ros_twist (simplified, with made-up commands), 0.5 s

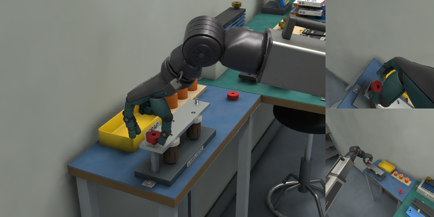R 595 419 103, 1 0 -100, 96 29 1, 47, tips 19 15 122, 24 77 123, 6 77 123, -9 32 78, -19 32 70. Base. Camera -22 962 575, 65 -61 -45, -70 -71 -4

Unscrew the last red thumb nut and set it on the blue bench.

twist: {linear: {x: -0.018, y: -0.008, z: 0.000}, angular: {x: 0.00, y: 0.00, z: 0.00}}
gripper: {position: 0.044}
thumb: {thumb_x: -0.003, thumb_y: 0.006, thumb_z: 0.000}
index: {index_x: 0.000, index_y: 0.000, index_z: 0.000}
middle: {middle_x: 0.000, middle_y: 0.000, middle_z: 0.000}
ring: {ring_x: 0.000, ring_y: 0.000, ring_z: 0.000}
little: {little_x: 0.000, little_y: 0.000, little_z: 0.000}
cmd_vel: {linear: {x: 0.000, y: 0.000}, angular: {z: 0.000}}
